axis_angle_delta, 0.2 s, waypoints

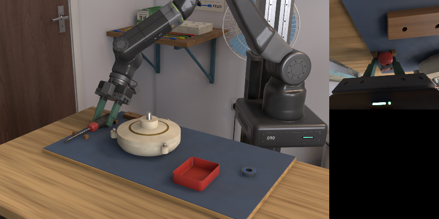R 223 -631 30, 48 -37 -79, 61 79 0, 44. Camera 1434 -517 529, -93 6 -36, 6 100 1

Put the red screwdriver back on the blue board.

position: 0.1 0.0 -0.1; rotation: 0.39 0.54 0.74 0.3; gripper: 4.4
